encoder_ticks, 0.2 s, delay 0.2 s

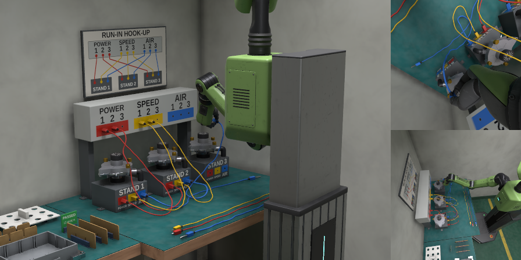R joints 34 26 96 -105 -106, 568 -451 252, 29 -88 -37, 22 44 -87, 0, tips 15 36 123, 17 57 125, 6 45 63, -10 42 56. Torso joints 714. Base. Camera -930 1426 733, 63 -74 -21, -76 -65 -1
2437,2349,3135,857,846,0,15,36,123,17,57,125,6,45,63,-10,42,56,714,0,0,2048

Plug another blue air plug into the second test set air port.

2586,2281,2933,896,611,0,20,61,112,21,32,113,6,45,63,-10,41,57,714,0,0,2048
